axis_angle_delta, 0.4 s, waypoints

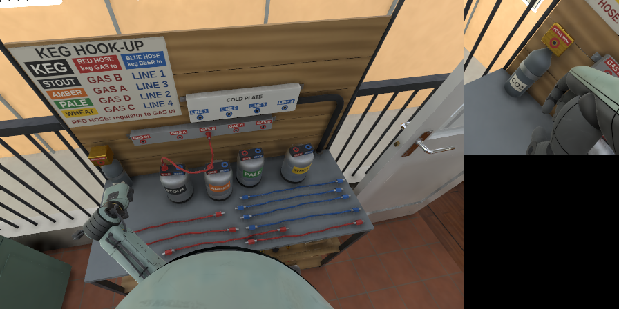R 525 368 169, 20 -2 -98, 95 26 19, 14, tips 22 33 129, 23 80 130, 8 52 90, -14 48 79. Base. Camera 106 -6 953, 63 -5 -78, -9 -100 0

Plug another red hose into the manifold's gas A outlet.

position: -3.1 4.8 -4.1; rotation: 0.89 0.37 -0.28 25.4; gripper: 1.4; thumb: 0.0 0.0 0.0; index: 0.0 0.0 0.0; middle: 0.0 0.0 0.1; ring: 0.0 0.0 0.0
base: 0.0 0.0 0.0
